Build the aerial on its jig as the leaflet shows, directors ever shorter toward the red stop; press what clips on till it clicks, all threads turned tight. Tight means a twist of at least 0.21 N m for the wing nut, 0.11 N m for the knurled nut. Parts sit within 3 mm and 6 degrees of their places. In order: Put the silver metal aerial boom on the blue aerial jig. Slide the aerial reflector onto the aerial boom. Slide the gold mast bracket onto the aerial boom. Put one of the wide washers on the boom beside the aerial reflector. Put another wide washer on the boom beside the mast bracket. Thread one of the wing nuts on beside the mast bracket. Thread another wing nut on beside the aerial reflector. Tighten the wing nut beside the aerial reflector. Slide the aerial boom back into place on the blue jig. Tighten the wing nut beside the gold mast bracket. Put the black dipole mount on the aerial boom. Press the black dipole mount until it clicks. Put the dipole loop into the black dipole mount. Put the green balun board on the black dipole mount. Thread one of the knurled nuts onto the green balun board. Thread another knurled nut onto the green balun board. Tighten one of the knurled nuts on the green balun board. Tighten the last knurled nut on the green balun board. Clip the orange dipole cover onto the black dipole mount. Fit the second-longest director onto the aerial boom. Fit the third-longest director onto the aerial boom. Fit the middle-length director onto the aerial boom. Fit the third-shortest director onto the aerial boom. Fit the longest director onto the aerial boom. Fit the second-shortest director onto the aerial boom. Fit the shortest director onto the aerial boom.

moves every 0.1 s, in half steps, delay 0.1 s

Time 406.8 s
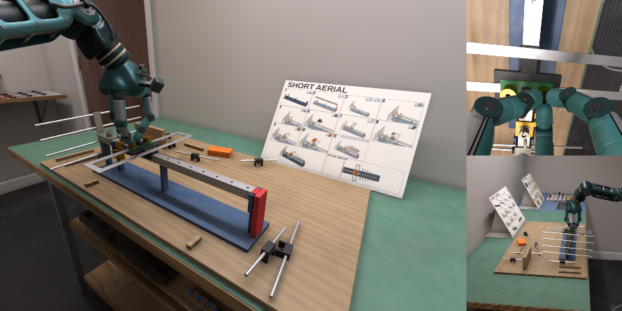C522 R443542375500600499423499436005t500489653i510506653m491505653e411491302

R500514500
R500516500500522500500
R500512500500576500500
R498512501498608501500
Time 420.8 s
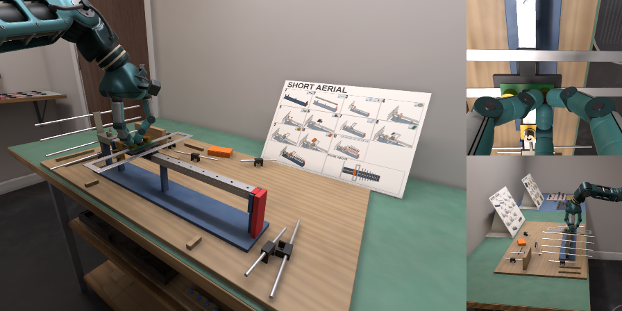C522 R443544375500600501412501452005t500490652i510506652m491505652e411491303

Rm500500501
R500528500497510502500i499499501
R500528500497550502500t500499501
R500528500497594502500
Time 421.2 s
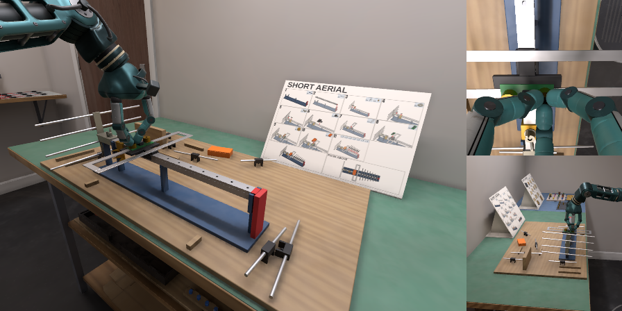C522 R443544375500600501407501464005t500490652i510506652m491505652e411490305

R500528500497618502500t500499501m500500502
R500528500497624502500
R500528500497626502500
R500528500496618500500t500499500i499499501m499501502
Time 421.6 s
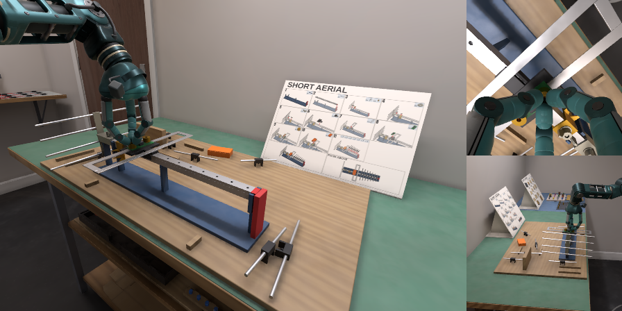C522 R443544375500600502411499546005t500490652i510506652m492505652e413481319

R501528497496576500500m498501502
R501524497496532500500t500495501i501500501m494503502
R501510494t500488501i507504501m488507502
R501494494t500486501i510505501m485509502
